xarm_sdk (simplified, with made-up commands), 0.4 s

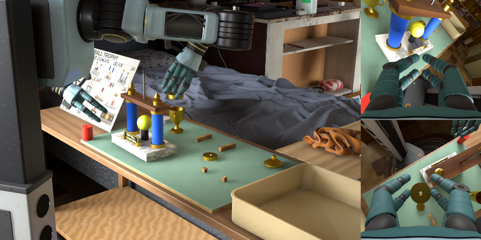R 358 -267 240, -24 46 -86, 88 47 0, 38, tips 18 -27 131, 19 27 131, -19 28 131, -19 -29 131. L 395 -4 128, -7 -87 -50, -85 -21 49, 5, tips 19 11 131, 19 -10 131, -19 -12 131, -19 11 131. Base. Camera -1089 -791 654, 90 31 -31, 32 -95 0
right.set_servo_cartesian([357.6, -267.2, 240.5, 179.9, -31.2, 117.9])
right.set_gripper_position(287)
right.move_thumb(18.4, -27.2, 131.3)
right.move_index(18.6, 26.7, 130.9)
right.move_middle(-18.6, 27.9, 131.1)
right.move_ring(-18.6, -29.2, 130.9)
left.set_servo_cartesian([395.1, -3.5, 127.6, 135.3, -45.8, -40.7])
left.set_gripper_position(38)
left.move_thumb(18.6, 10.7, 131.0)
left.move_index(18.6, -10.5, 130.9)
left.move_middle(-18.6, -11.7, 131.4)
left.move_ring(-18.6, 10.6, 130.9)
base.move(0.0, 0.0, 0.0)

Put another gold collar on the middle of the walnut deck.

right.set_servo_cartesian([408.0, -174.9, 307.9, 179.7, -31.4, 105.3])
right.set_gripper_position(288)
right.move_thumb(18.4, -27.4, 131.4)
right.move_index(18.6, 27.5, 131.3)
right.move_middle(-18.6, 20.2, 130.0)
right.move_ring(-18.6, -20.2, 130.0)
left.set_servo_cartesian([395.3, -3.2, 127.6, 135.3, -45.8, -40.7])
left.set_gripper_position(40)
left.move_thumb(18.6, 10.9, 131.1)
left.move_index(18.6, -10.8, 131.0)
left.move_middle(-18.6, -11.3, 131.2)
left.move_ring(-18.6, 10.9, 131.0)
base.move(0.2, 0.2, 0.0)
